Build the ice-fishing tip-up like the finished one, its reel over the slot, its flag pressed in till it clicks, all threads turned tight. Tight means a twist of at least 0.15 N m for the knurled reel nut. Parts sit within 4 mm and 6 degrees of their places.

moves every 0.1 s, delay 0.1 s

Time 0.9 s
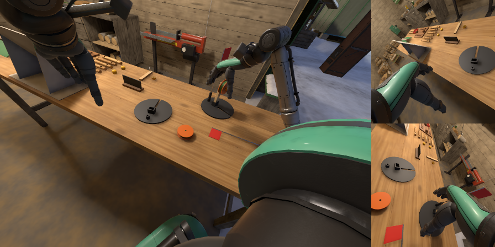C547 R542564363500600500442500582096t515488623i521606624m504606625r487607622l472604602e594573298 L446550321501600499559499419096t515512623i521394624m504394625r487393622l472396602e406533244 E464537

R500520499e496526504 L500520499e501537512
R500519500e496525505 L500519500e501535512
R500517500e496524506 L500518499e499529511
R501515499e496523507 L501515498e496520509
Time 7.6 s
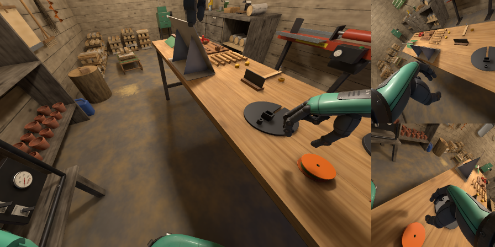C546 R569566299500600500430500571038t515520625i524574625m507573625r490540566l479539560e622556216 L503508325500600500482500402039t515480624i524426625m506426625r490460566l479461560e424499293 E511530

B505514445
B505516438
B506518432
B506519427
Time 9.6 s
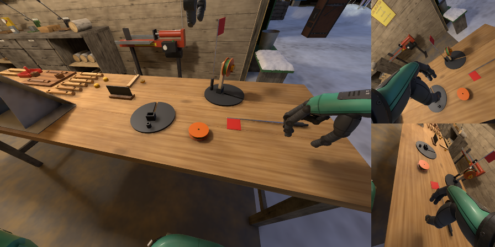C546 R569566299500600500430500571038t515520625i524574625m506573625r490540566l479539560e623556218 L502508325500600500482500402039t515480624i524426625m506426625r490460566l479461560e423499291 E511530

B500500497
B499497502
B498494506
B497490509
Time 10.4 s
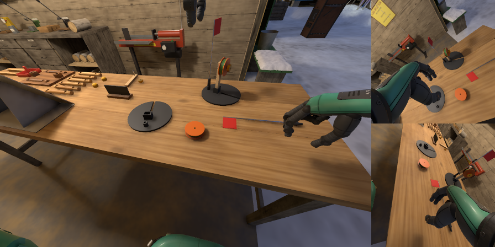C546 R569566299500600500430500571038t515520625i524574625m506573625r490540566l479539560e623556218 L502508325500600500482500402039t515480624i524426625m506426625r490460566l479461560e423499291 E511530

B494474522
B493470524
B493467527
B492464529
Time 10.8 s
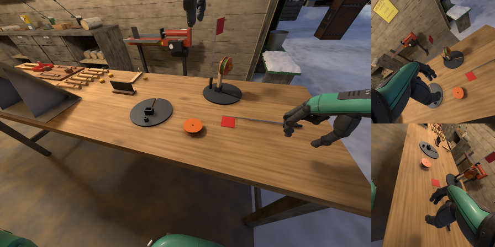C546 R569566299500600500430500571038t515520625i524574625m506573625r490540566l479539560e624556218 L502508325500600500482500402039t515480624i524426625m506426625r490460566l479461560e424499290 E511530

B492462531
B491459534
B491456536
B491454538
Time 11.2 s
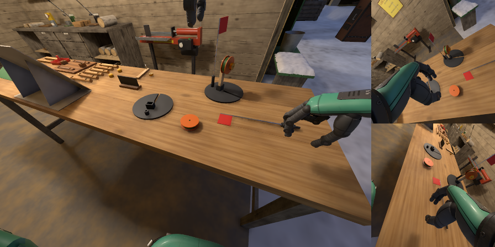C546 R569566299500600500430500571038t515520625i524574625m506573625r490540566l479539560e623556218 L502508325500600500482500402039t515480624i524426625m506426625r490460566l479461560e423499291 E511530

B490452540
B490450542
B489447543
B489446544
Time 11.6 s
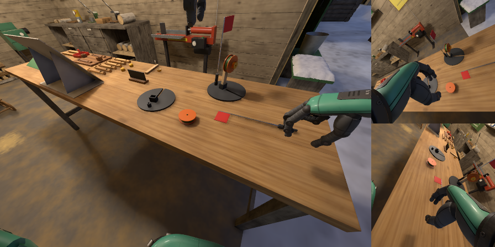C546 R569566299500600500430500571038t515520625i524574625m507573625r490540566l479539560e623556218 L502508325500600500482500402039t515480624i524426625m506426625r490460566l479461560e423499291 E511530

B489444545
B489443547
B489442548
B488441549
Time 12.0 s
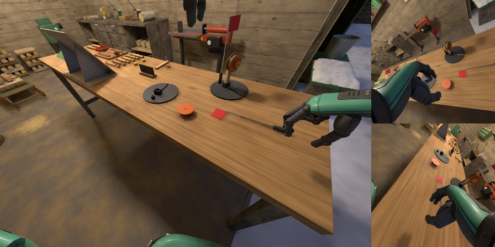C546 R569566299500600500430500571038t515520625i524574625m507573625r490540566l479539560e623556218 L502508325500600500482500402039t515480624i524426625m506426625r490460566l479461560e423499291 E511530

B488440549
B488440550
B488439550
B488439550
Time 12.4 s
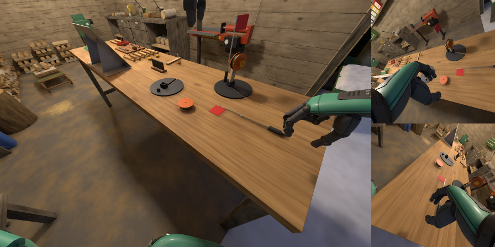C546 R569566299500600500430500571038t515520625i524574625m506573625r490540566l479539560e623556218 L502508325500600500482500402039t515480624i524426625m506426625r490460566l479461560e423499292 E511530

B488439550
B488439550
B488439550
B488440549
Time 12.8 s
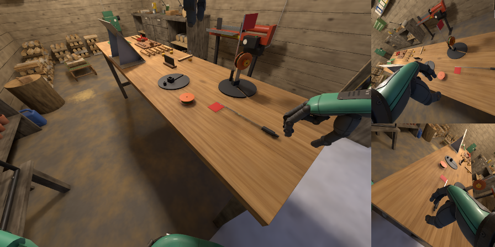C546 R569566299500600500430500571038t515520625i524574625m506573625r490540566l479539560e623556218 L502508325500600500482500402039t515480624i524426625m506426625r490460566l479461560e423499291 E511530

B489441548
B489442548
B489443547
B489445546
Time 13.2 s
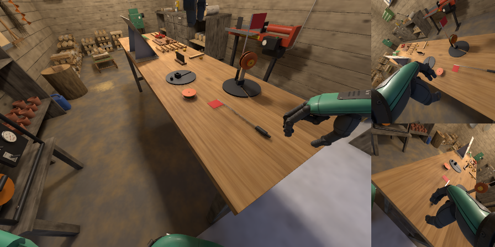C546 R569566299500600500430500571038t515520625i524574625m506573625r490540566l479539560e623556218 L502508325500600500482500402039t515480624i524426625m506426625r490460566l479461560e423499291 E511530

B489446544
B489448543
B489450541
B490452540
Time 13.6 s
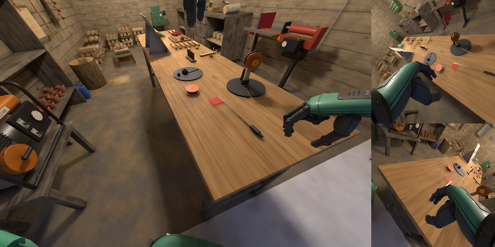C546 R569566299500600500430500571038t515520625i524574625m506573625r490540566l479539560e623556218 L502508325500600500482500402039t515480624i524426625m506426625r490460566l479461560e423499291 E511530

B491454538
B491456536
B491459533
B492462531
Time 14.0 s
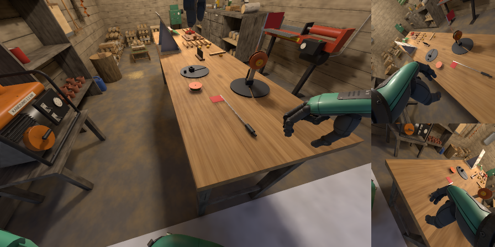C546 R569566299500600500430500571038t515520625i524574625m506573625r490540566l479539560e622556218 L502508325500600500482500402039t515480624i524426625m506426625r490460566l479461560e423499291 E511530

B493465529
B493467527
B493470525
B494474522
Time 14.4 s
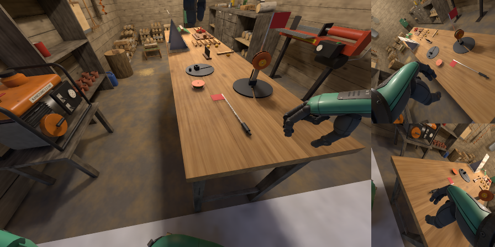C546 R569566299500600500430500571038t515520625i524574625m506573625r490540566l479539560e624556218 L502508325500600500482500402039t515480624i524426625m506426625r490460566l479461560e423499290 E511530

B495477519
B495480516
B496483514
B497487511
